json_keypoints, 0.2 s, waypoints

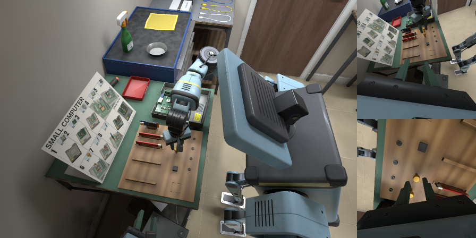R 459 -25 81, 1 0 -100, 85 53 1, 32. L 477 319 247, 15 -80 -58, -87 17 -46, 36. Base. Camera 366 412 911, 11 -57 -81, -98 -20 0
{"right": {"points": [458.0, -25.5, 200.6, 437.6, -39.0, 80.4, 481.3, -11.6, 80.9]}, "left": {"points": [458.4, 415.0, 316.7, 452.5, 324.1, 233.8, 501.0, 314.6, 259.5]}, "base": [0.0, 0.0, 0.000]}

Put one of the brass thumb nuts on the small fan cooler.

{"right": {"points": [458.4, -25.5, 192.9, 438.0, -38.7, 72.6, 481.4, -10.8, 73.3]}, "left": {"points": [458.1, 414.2, 317.0, 452.2, 323.3, 234.1, 500.8, 313.8, 259.7]}, "base": [0.0, -0.1, 0.000]}
